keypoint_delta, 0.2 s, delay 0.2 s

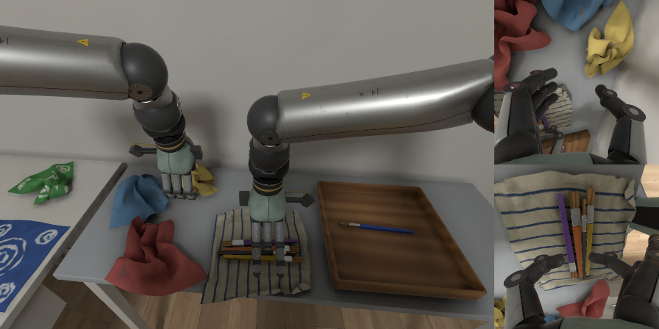R 42 497 319, 1 99 -12, 1 -12 -99, 34, tips 0 -27 129, 23 102 129, 0 25 130, -23 98 133. L -145 419 427, 2 97 26, 10 -26 96, 60, tips 0 40 145, 23 -38 147, 0 -38 147, -23 -38 147. Base. Camera 551, 0 66 76, 100 0 0

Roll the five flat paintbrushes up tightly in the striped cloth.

R556477503501499498496504518t500505500i500500500m500494500r500505495 L500500500501499504500501496t500500500i500500500m500500500r500500500
